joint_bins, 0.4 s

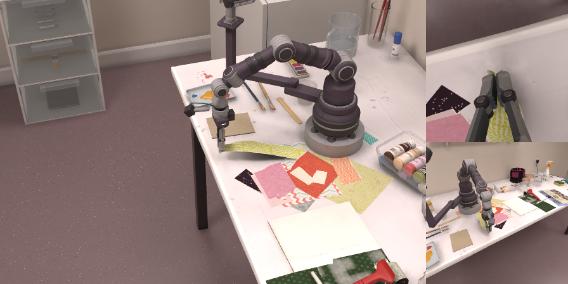R joints 46 56 -1 69 -2 55 0, 235 -244 58, 0 0 -100, -71 -71 0, 1. Camera 1554 518 1302, -67 -40 -63, -50 87 -2

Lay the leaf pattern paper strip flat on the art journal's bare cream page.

114 81 137 128 135 171 142 0
